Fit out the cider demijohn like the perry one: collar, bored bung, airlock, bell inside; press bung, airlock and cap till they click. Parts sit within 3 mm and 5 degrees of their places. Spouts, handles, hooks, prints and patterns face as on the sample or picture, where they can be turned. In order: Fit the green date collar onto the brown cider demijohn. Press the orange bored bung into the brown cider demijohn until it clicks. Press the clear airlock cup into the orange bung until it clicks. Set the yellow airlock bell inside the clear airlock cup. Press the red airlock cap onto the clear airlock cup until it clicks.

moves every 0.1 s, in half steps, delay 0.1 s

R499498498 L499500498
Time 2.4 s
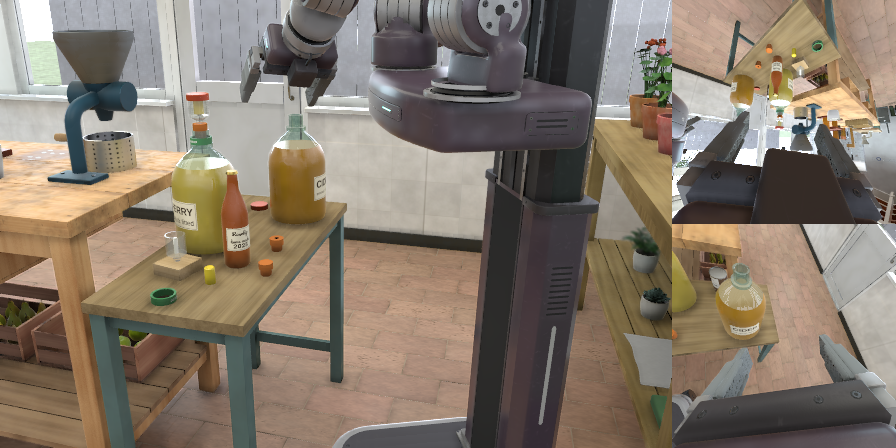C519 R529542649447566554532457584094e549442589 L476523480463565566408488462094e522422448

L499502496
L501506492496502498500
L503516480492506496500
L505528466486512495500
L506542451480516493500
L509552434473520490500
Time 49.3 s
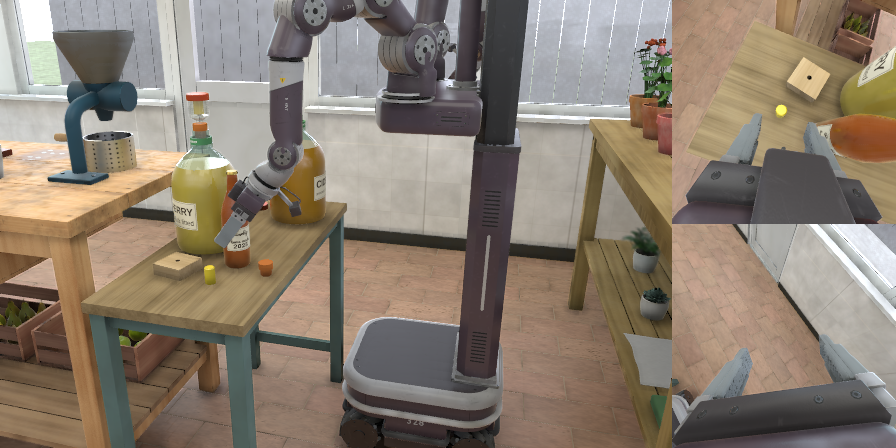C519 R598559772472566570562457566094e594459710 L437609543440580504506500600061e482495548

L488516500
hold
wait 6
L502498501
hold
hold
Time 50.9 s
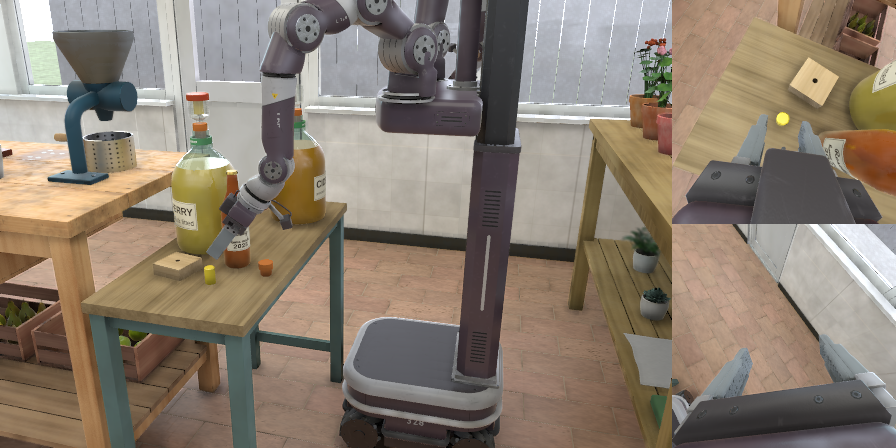C519 R598559772472566570562457566094e594459710 L433615544440580503506500600045e480500549

L469542505
L480528502
L490512501
L497504501
hold
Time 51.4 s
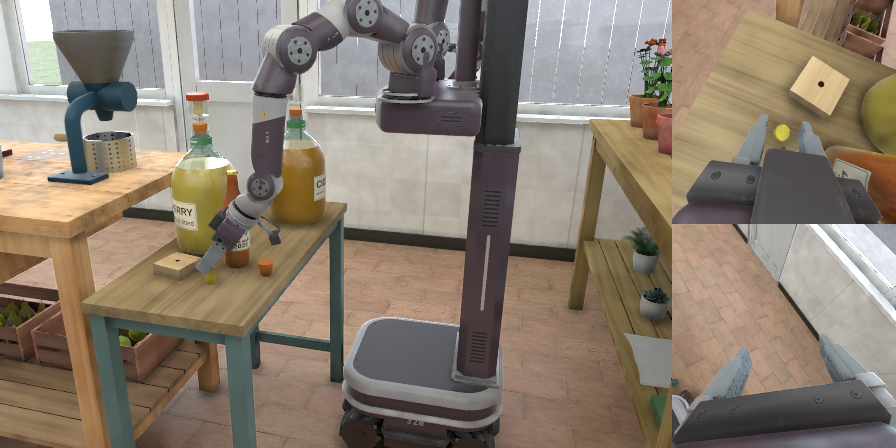C519 R598559772472566570562457566094e594459710 L427623544440580503506500600045e477510551

hold
hold
L502498501500500500473
hold
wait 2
L498492499
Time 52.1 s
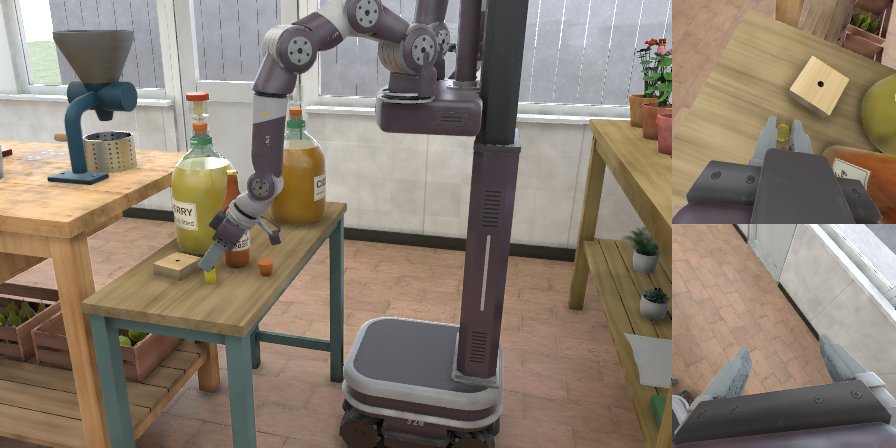C519 R598559772472566570562457566094e594459710 L427623544440580503506500600022e477510551

L498478499500500500495
L505454499
L516428500501502498500
L531412503501508498500
L549410508500516500500
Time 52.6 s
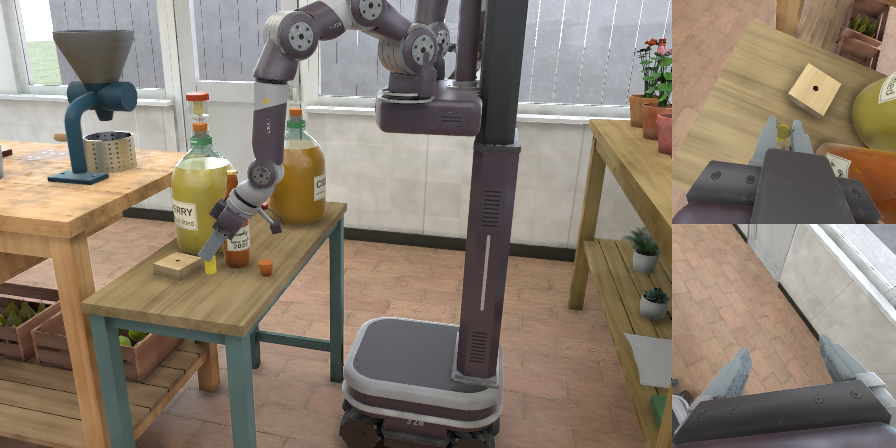C519 R598559772472566570562457566094e594459710 L429612544440580504507500600022e479497551

L563414519500522500500
L568418530502526501500
L568420541503528499500
L564424553503530499500
L556428566501532498500
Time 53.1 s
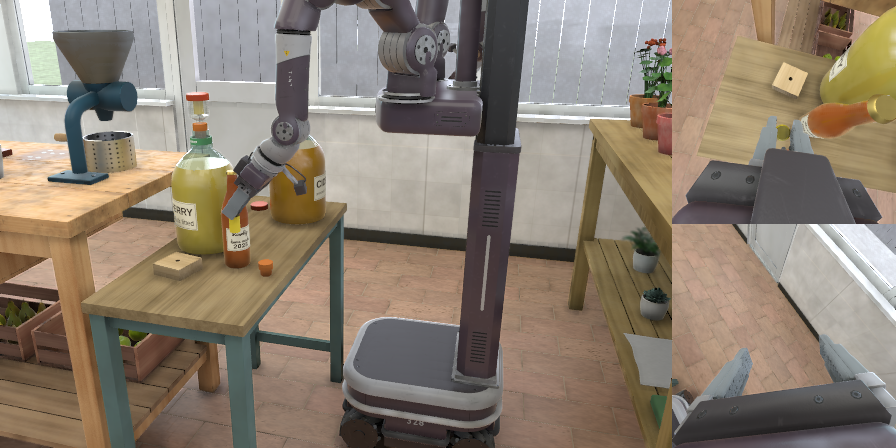C519 R598559772472566570562457565094e594459710 L446590551442580515527501596022e491475551

L548430576500530500500
L539430582502530501500
L532430587503530499500
L523430589503530499500
L521432590503530499500
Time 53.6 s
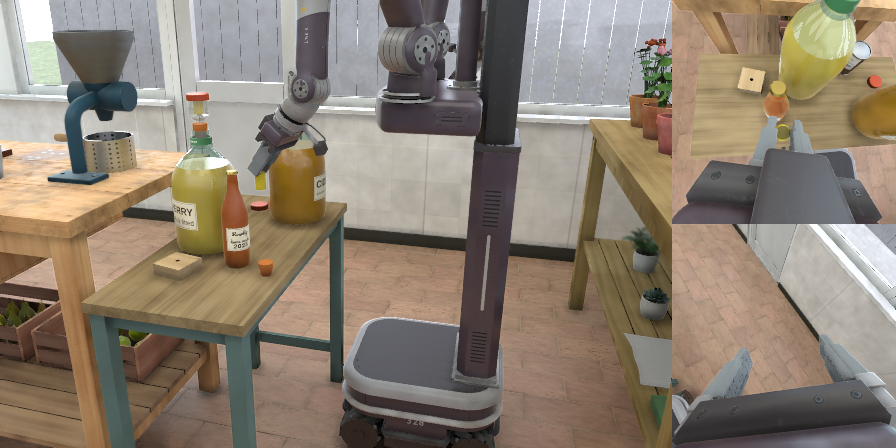C519 R598559772472566570562457566094e594459710 L456574569447580528548501588022e498460560

L518432590503530499500
L517432592500530500500
L515432591500530500500
L518432590503530499500
L518432590503528499500
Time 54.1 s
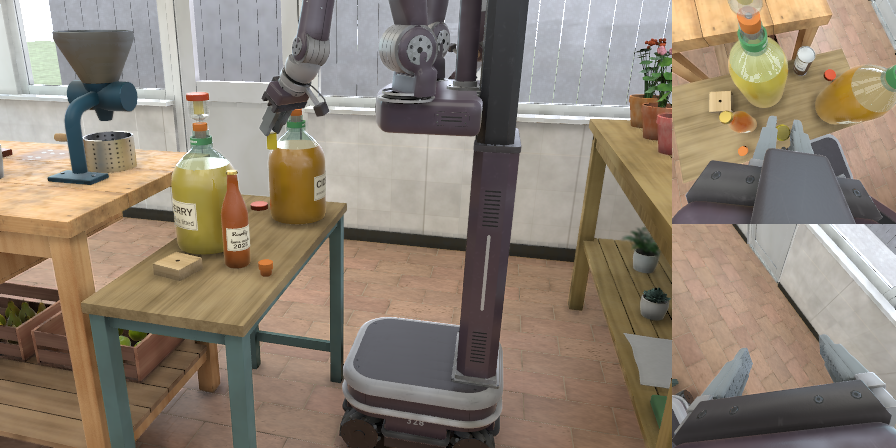C519 R598559772472566570562457566094e594459710 L460556592456581540568501573022e507445576

L518432590503528499500e562466545
L518434590503528499500e564474537
L521436590503528499500e561480527
L521438592501528498500
L520440594501528498500
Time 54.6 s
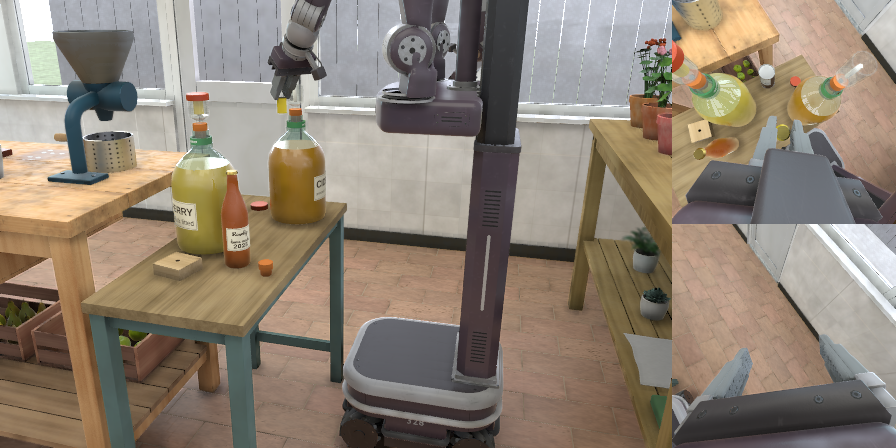C519 R598559772472566570562457566094e594459710 L465539615467580549583501555022e523436587

L521446597501526498500
L520454599503522499500
L517464595502518501500
L514476585502512501500
L511486567
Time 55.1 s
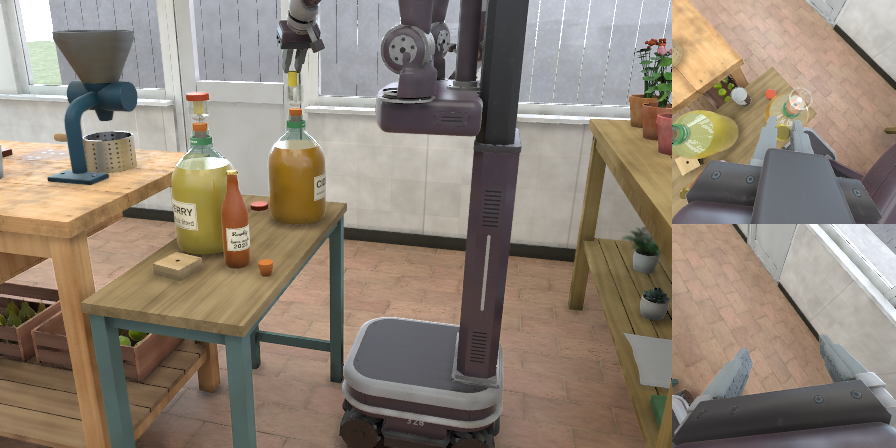C519 R598559772472566570562457566094e594459710 L470527640477580555593501538022e530434590

L506492548503504499500
L502496527
L500496512
hold
hold
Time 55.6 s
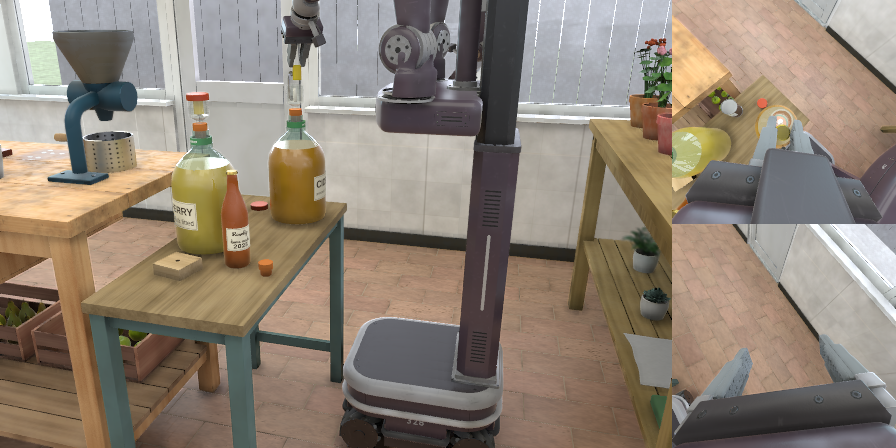C519 R598559772472566570562457566094e594459710 L472525652479580556594500534022e529434593

hold
hold
hold
L496502495
hold
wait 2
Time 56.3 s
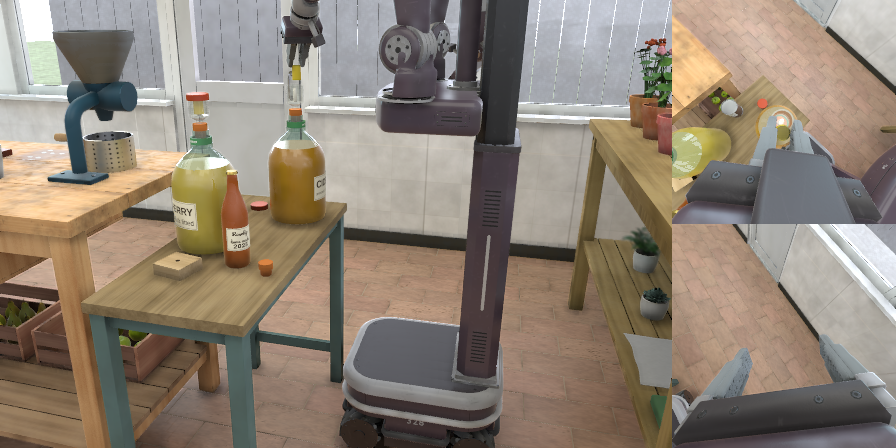C519 R598559772472566570562457566094e594459710 L472525651479580556594500534022e529434593

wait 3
Re506496506 L496502507e487490511
L492504516
L491508523
L492510525
L494510517
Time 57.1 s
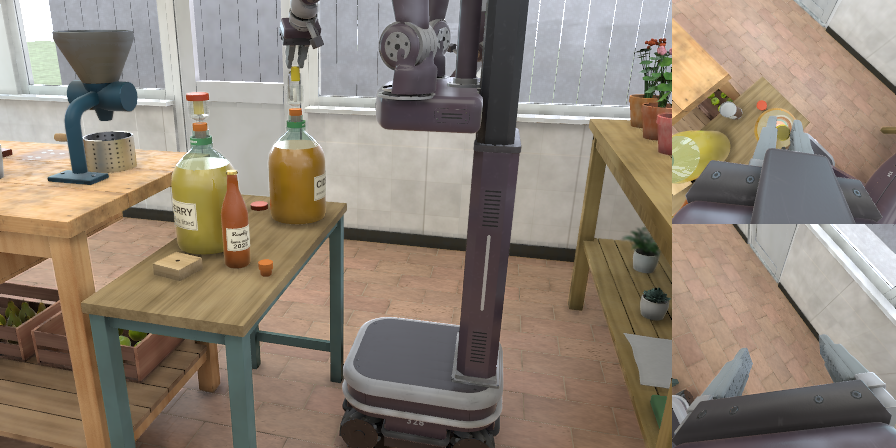C519 R598559772472566570562457566094e595459710 L470526656479580556594500534022e524433596

L497512505
L498518499
L499524497
L499532497
L499536497
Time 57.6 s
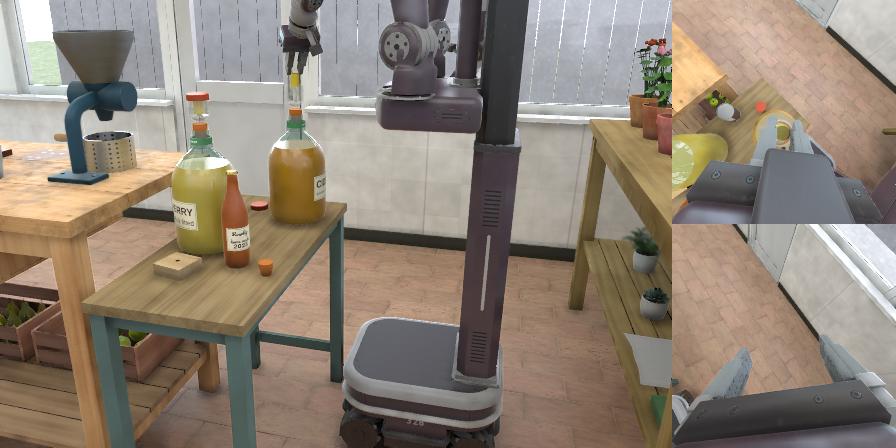C519 R598559772472566570562457566094e595459710 L470531657479580556594500534022e522434598

L498530496
L498520496
L499510497
hold
hold
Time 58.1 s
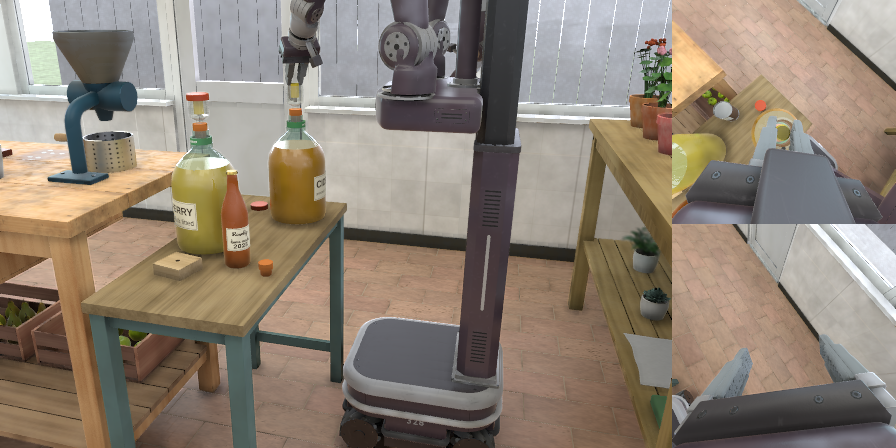C519 R598559772472566570562457566094e595459710 L470537657479580556594500534022e518437601

hold
hold
L498498499500500500524
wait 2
L499500497
L501492491
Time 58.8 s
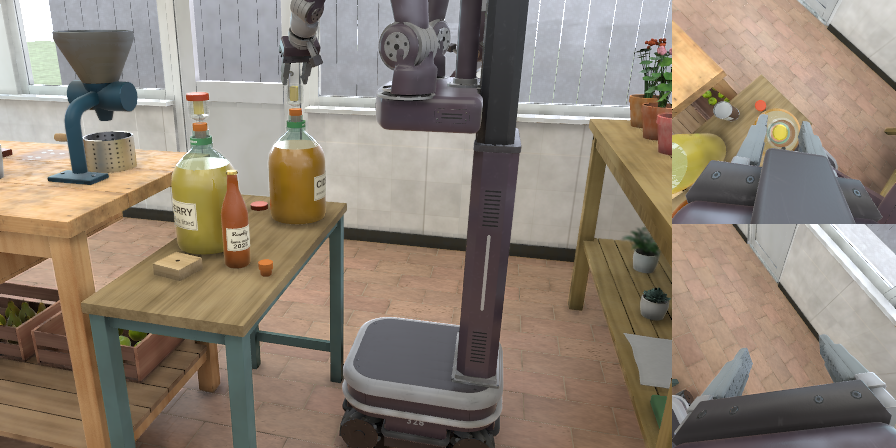C519 R598559772472566570562457566094e595459710 L470537657479580556594500534046e518437601

L503480483
L510458468
L516436451
L513446428500496500500
L504482409500492500500
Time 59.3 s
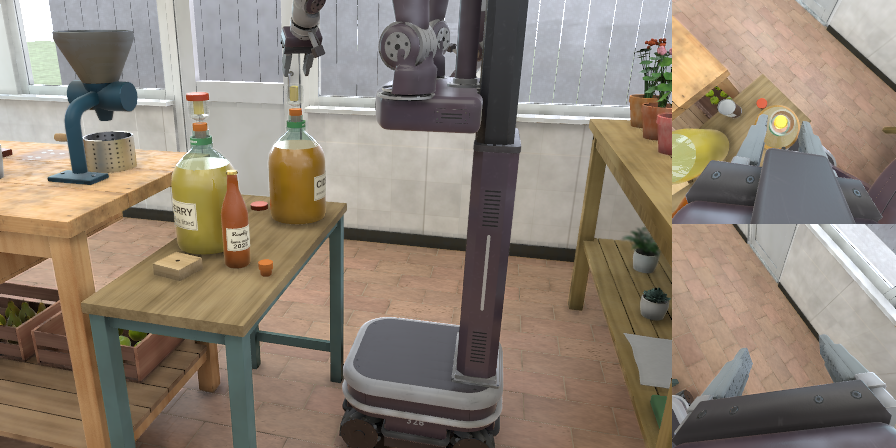C519 R598559772472566570562457566094e595459710 L472529651479580556594501534046e525433595

L499528406501490498500
L499566417501488498500
L505590438500484500500
L512602453497484501500
L517608464497484501500
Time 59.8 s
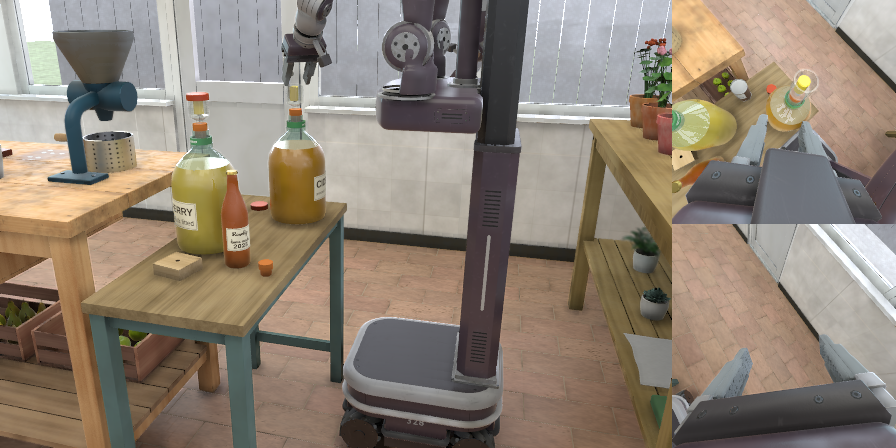C519 R598559772472566570562457566094e595459710 L474540630473579555590500544046e522436590

L519610469498482499500
L521610473498482499500e421572511
L521606473497484501500
L519592476497488501500
L513566482497492501500
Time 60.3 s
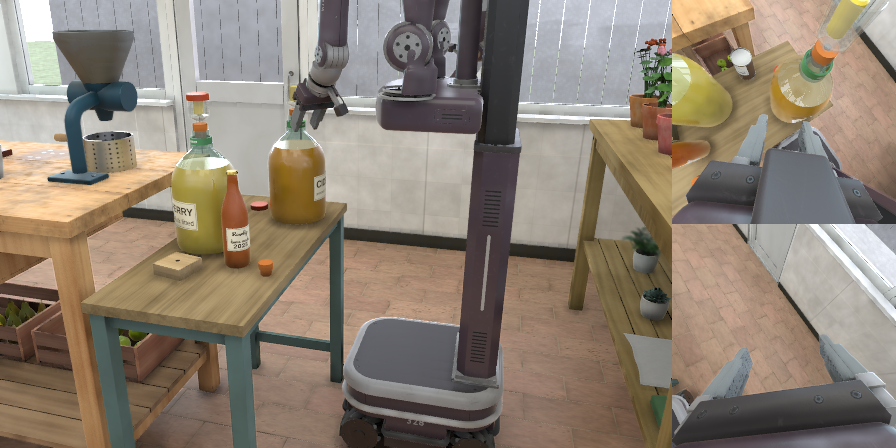C519 R598559772472566570562457566094e595459710 L478565624467580551583499555046e507451592

L509538489
L506516494
hold
hold
L498500499
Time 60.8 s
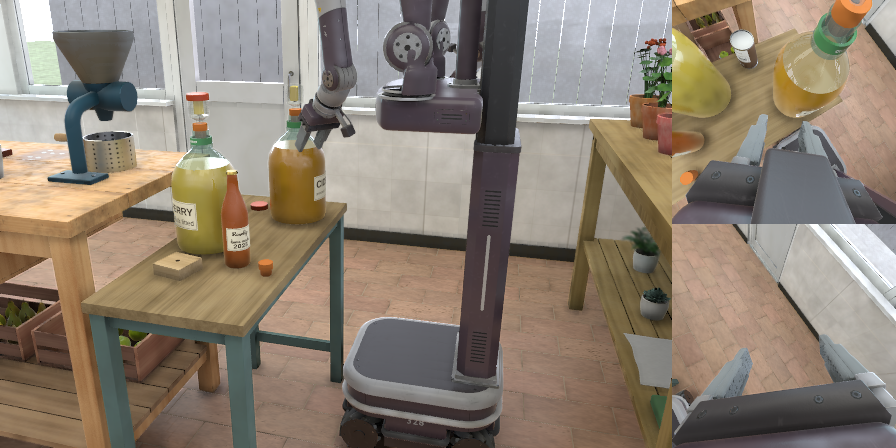C519 R598559772472566570562457566094e595459710 L481574621465580549581500558046e502459593

R497500498500498500500
R484510492495492497500
R464528483488480493500
R441548469479466488500
R426564453473450479500
R417574436468434471500
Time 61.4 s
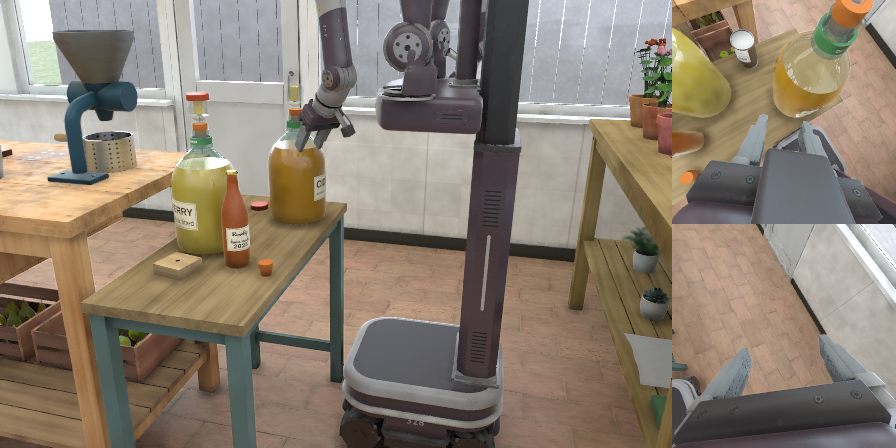C519 R591565769466572560550460576094e593460713 L481574621465580549581500558046e502459593

R420582419466420463500e461518544
R433582413469408455500e451522550 Le490502501
R454576418477396449500e441524551
R471568436488382443500e431526552
R480560464499374443500e422530548
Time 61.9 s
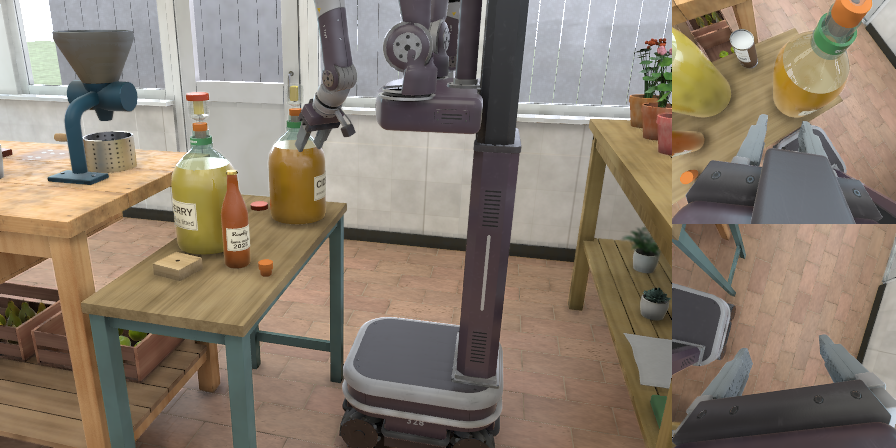C519 R573586750471595512471480594094e583465725 L481574621465580549581500558046e500459593

R473548498512368449500
R448538527525362459500e404530531
R410528544533362473500e399530521
R368522544538364488500e398530511
R334514523537368504500e401530498
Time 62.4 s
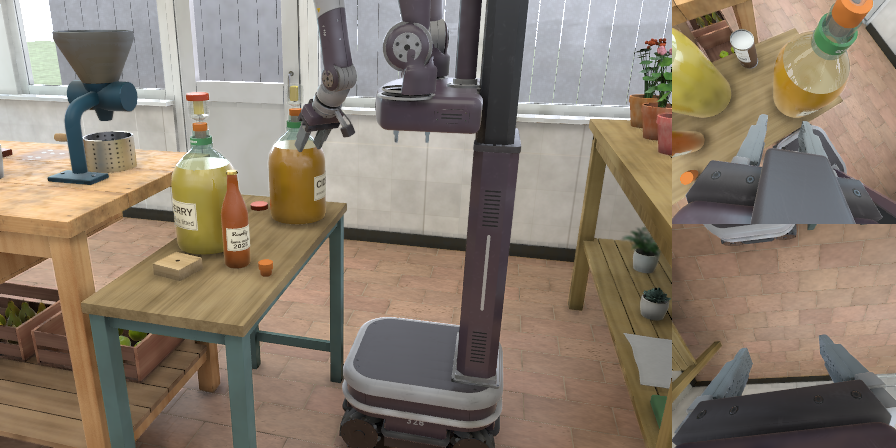C519 R558600752504598517400505492094e554475735 L480574621465580549581500558046e500459593

R312508489534374518500e407530488
R307502451526384527500e414528483
R323496418518398532500
R348490399509410536500
R382488394503426534500
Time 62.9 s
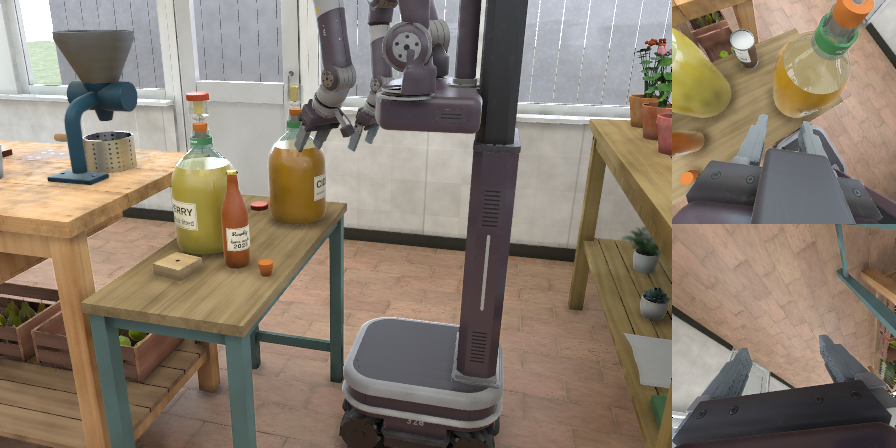C519 R515601745466590527448506415094e534480731 L480574621465580549581500558046e500459593

R415486402499442529500
R445486425496460521500
R471490455497476512500
R491496480499490506500
R500498496
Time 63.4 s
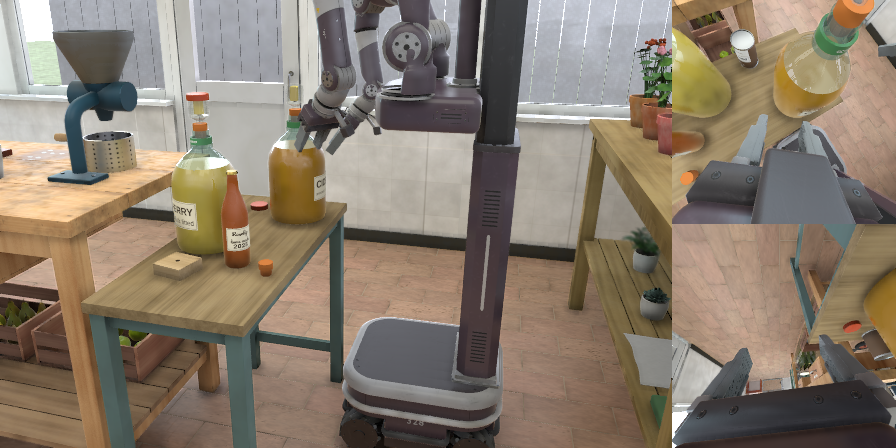C519 R493599723440580504493500400094e525484726 L480574621465580549581500558046e500459593

hold
hold
hold
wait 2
R503496499
hold
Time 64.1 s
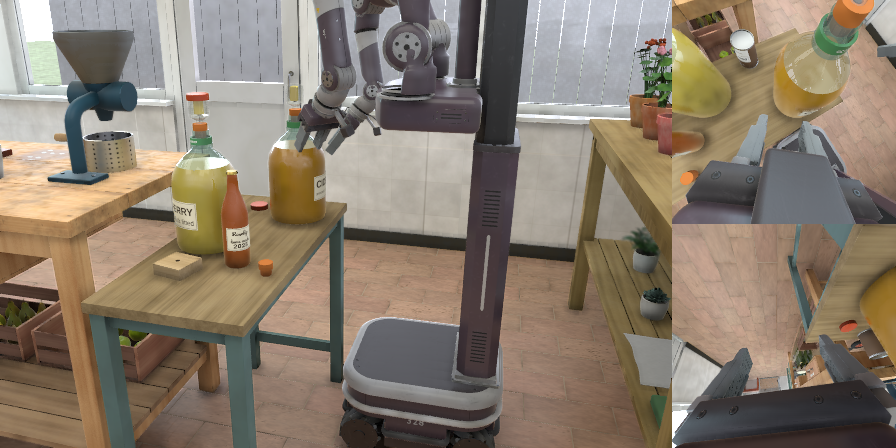C519 R494599723439580504493500400094e525484726 L480574621465580549581500558046e500459593

hold
hold
R487502490500498500481
R470506480500492500500
R452508467500482500500
R442510458500470500500
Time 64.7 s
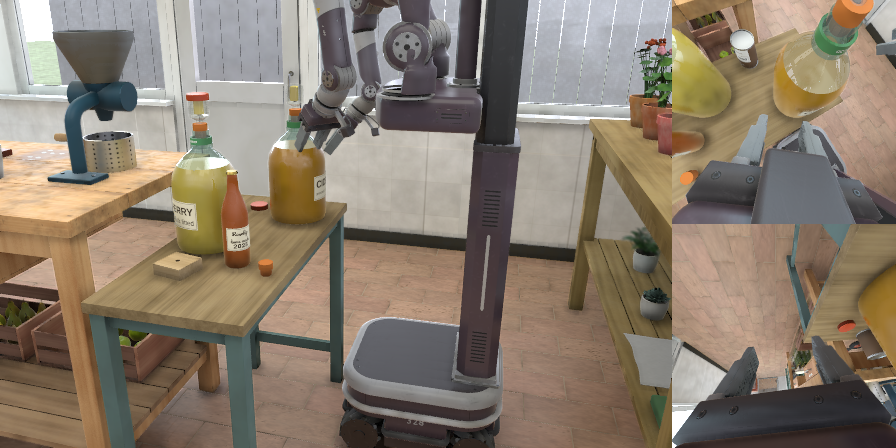C519 R491599721439580503496500400075e522485724 L480574621465580549581500558046e500459593

R439512454500462500500
R440512457499460502500
R443510459499458502500
R445510460500458500500
R444510457500458500500
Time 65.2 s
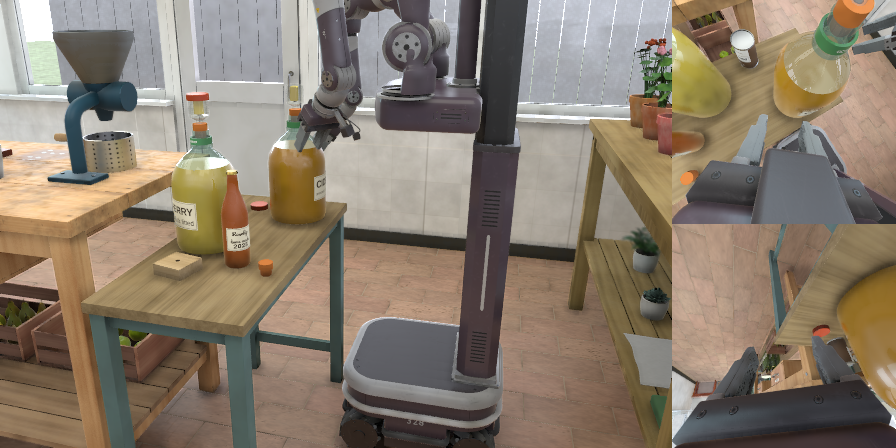C519 R475603710442579484527500404075e512488718 L480574621465580549581500558046e500459593

R444512457499460502500
R444512457499460502500
R447514456499460502500
R449516453500460500500
R450516451500460500500
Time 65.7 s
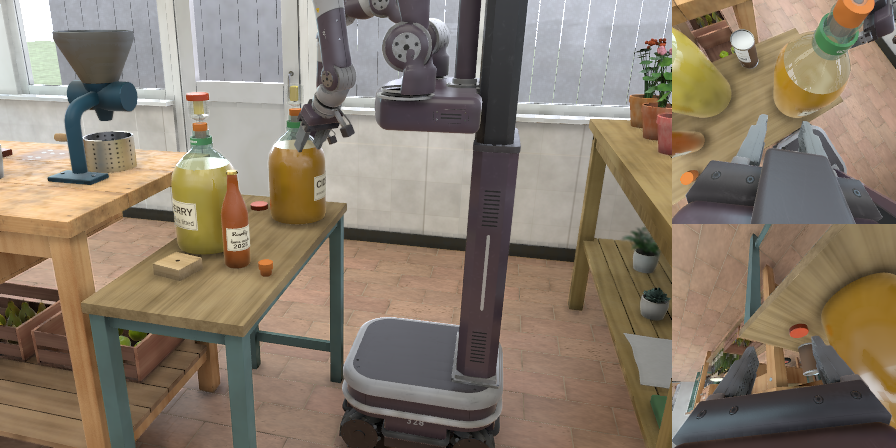C519 R460606699451579464560500420075e501493713 L480574621465580549581500558046e500459593

R454518449499460502500
R457522448499460502500
R460530446500464500500
R464534448500470500500
R474532458499480502500
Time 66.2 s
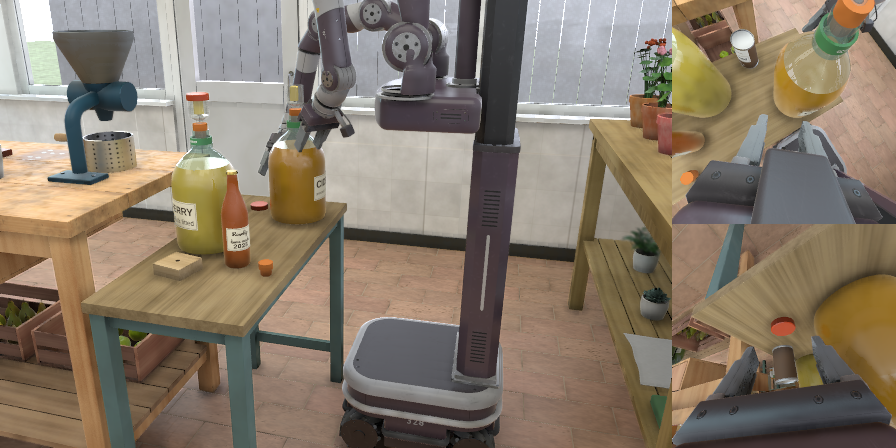C519 R448613685467580449584499446075e492503706 L480574621465580549581500558046e500459593

R484526472499490502500
R494514487
hold
R500498500
hold
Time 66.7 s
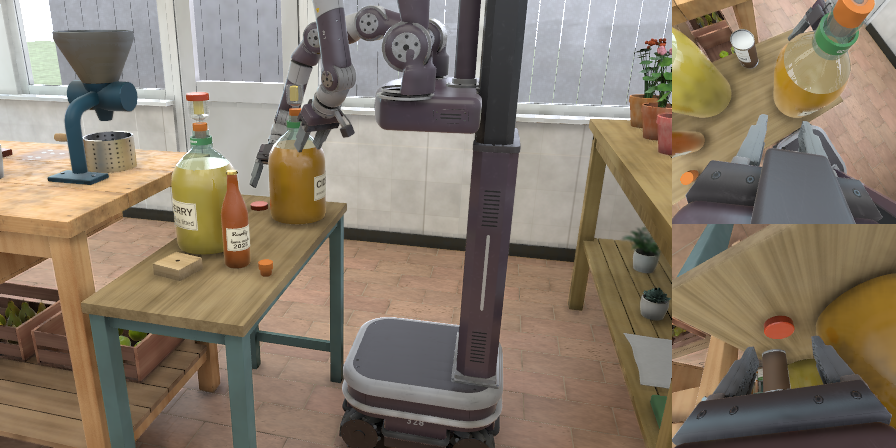C519 R443619679472579446589500454075e489511702 L480574621465580549581500558046e500459593

hold
hold
R495512492
R489526484
R482542475
R479546473
